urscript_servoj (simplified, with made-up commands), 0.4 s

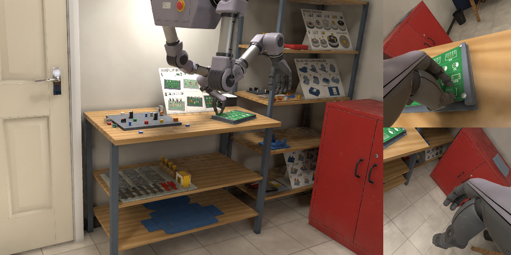R joints -15 3 140 0 -100 0, 314 -287 283, -21 -5 -98, 98 0 -21, 60, tips 15 9 125, 24 84 126, 5 84 125, -14 85 122, -36 84 110. L joints 20 4 57 43 -64 -78, 507 203 38, 2 -2 -100, -46 89 -3, 0, tips 14 -37 124, 21 -57 125, 5 -45 63, -12 -42 56, -28 -40 51. Torso joints 659. Base. Camera -1194 -1232 564, 69 67 -27, 71 -70 6
right: servoj([-0.2616, 0.0501, 2.4416, -0.0057, -1.7437, -0.0003])
right: rq_move(96)
right: set_thumb([0.015, 0.009, 0.125])
right: set_index([0.024, 0.084, 0.126])
right: set_middle([0.005, 0.084, 0.125])
right: set_ring([-0.014, 0.085, 0.122])
right: set_little([-0.036, 0.084, 0.110])
left: servoj([0.3468, 0.0665, 0.9900, 0.7428, -1.1118, -1.3671])
left: rq_move(255)
left: set_thumb([0.014, -0.037, 0.124])
left: set_index([0.021, -0.057, 0.125])
left: set_middle([0.005, -0.045, 0.063])
left: set_ring([-0.012, -0.042, 0.056])
left: set_little([-0.028, -0.040, 0.051])
set_torso([0.659])
set_base([0.000, 0.000, 0.0000])

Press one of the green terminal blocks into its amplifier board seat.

right: servoj([-0.2609, 0.0469, 2.4442, -0.0076, -1.7466, -0.0023])
right: rq_move(95)
right: set_ring([-0.015, 0.086, 0.122])
left: servoj([0.3480, 0.0666, 0.9780, 0.7440, -1.1075, -1.3732])
left: set_thumb([0.017, -0.059, 0.115])
left: set_index([0.019, -0.033, 0.114])
set_base([0.000, 0.000, -0.0002])
